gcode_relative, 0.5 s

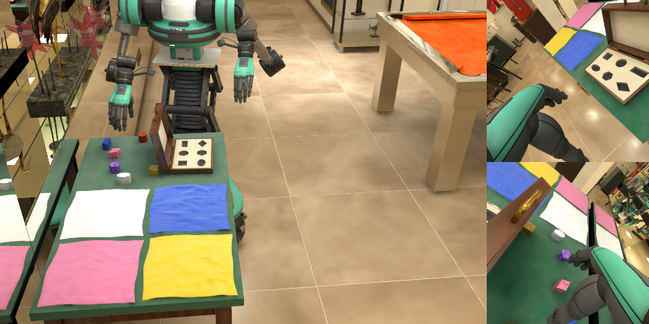R 519 -111 936, 0 -1 -100, 100 3 0, 94, tips 15 -6 125, 21 102 125, 4 104 125, -12 103 122, -28 102 104. L 363 300 1006, 0 0 -100, -100 0 0, 96, tips 15 12 123, 21 -106 124, 4 -106 125, -13 -107 122, -28 -104 102. Base. Camera 2133 555 1806, -84 -11 -53, -13 99 0

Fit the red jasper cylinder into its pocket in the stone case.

T1 G91 G1 X-40.8 Y10.9 Z-19.3 A-4.2 B-0.2 C6.8 S85.9
T1 M100 (thumb) 0.1 1.5 -0.1
T1 M100 (index) -0.3 0.4 -0.2
T1 M100 (middle) 0.1 -1.4 0.5
T1 M100 (ring) 0.1 -4.6 0.0
T1 M100 (little) 0.0 -4.5 1.6
